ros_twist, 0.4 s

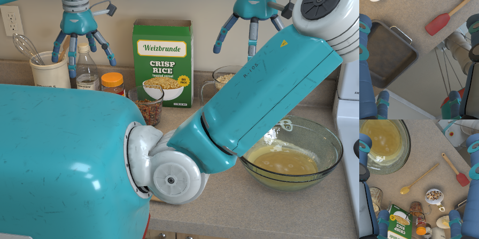R 339 -379 428, 0 0 -100, 0 100 0, 126, tips 0 -73 123, 72 0 123, 0 72 123, -72 0 123. L 418 22 346, 0 0 -100, 0 -100 0, 126, tips 0 73 123, 73 0 123, 0 -73 123, -73 0 123. Camera -552 -389 811, 83 15 -53, 17 -99 -2

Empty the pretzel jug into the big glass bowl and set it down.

right_twist: {linear: {x: 0.001, y: 0.000, z: -0.107}, angular: {x: 0.00, y: 0.00, z: 0.00}}
right_gripper: {position: 0.126}
right_thumb: {thumb_x: 0.000, thumb_y: 0.000, thumb_z: 0.000}
right_index: {index_x: 0.000, index_y: 0.000, index_z: 0.000}
right_middle: {middle_x: 0.000, middle_y: 0.000, middle_z: 0.000}
right_ring: {ring_x: 0.000, ring_y: 0.000, ring_z: 0.000}
left_twist: {linear: {x: 0.001, y: 0.001, z: -0.107}, angular: {x: 0.00, y: 0.00, z: 0.00}}
left_gripper: {position: 0.126}
left_thumb: {thumb_x: 0.000, thumb_y: 0.000, thumb_z: 0.000}
left_index: {index_x: 0.000, index_y: 0.000, index_z: 0.000}
left_middle: {middle_x: 0.000, middle_y: 0.000, middle_z: 0.000}
left_ring: {ring_x: 0.000, ring_y: 0.000, ring_z: 0.000}
